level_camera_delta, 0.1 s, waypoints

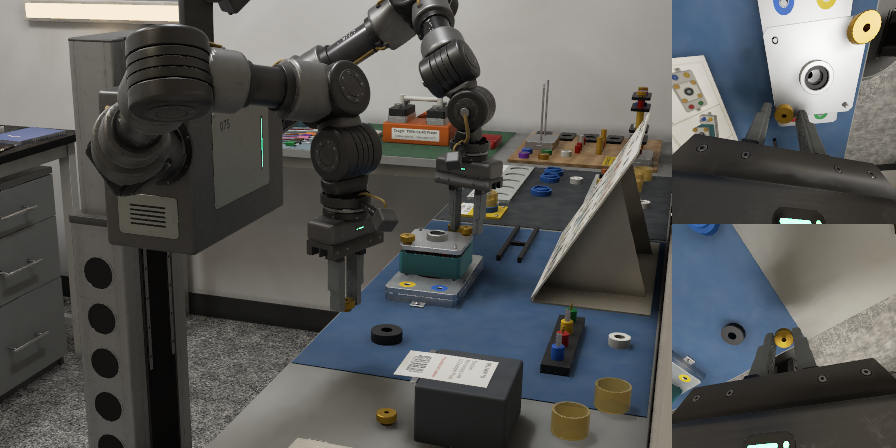R 13 463 1239, 0 100 0, -64 0 -77, 24. L 231 465 1616, 0 100 0, -77 0 64, 35. Base. Camera 566, 0 28 96, 100 0 0

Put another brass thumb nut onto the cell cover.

R510500520500481500495 L500470510500500500503 B500500499
